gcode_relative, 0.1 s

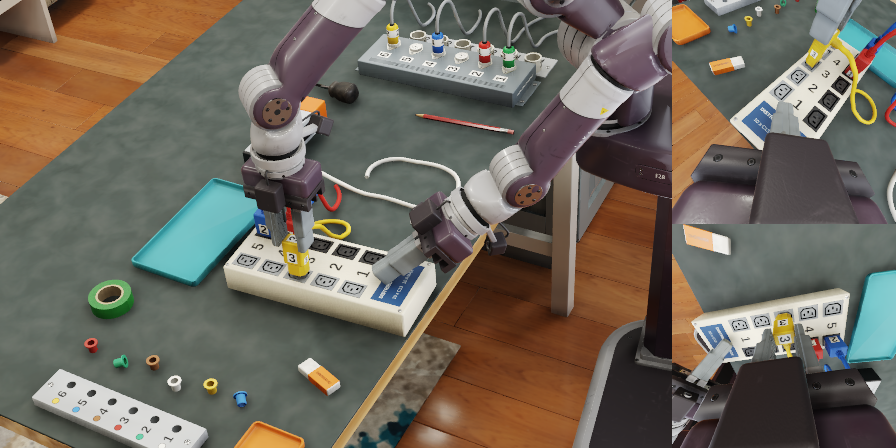R 357 -544 115, 0 -1 -100, -9 -100 1, 29. L 338 -422 63, 39 -73 -56, -88 -47 0, 0. Camera 1371 26 1077, -69 -34 -63, -36 93 -11

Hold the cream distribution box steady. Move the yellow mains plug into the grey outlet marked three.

T1 G91 G1 X0.2 Y-0.2 Z-1.0 A-0.2 B0.7 C-0.2 S0.0
T2 G91 G1 X0.0 Y0.0 Z0.0 A0.0 B0.0 C0.0 S0.1
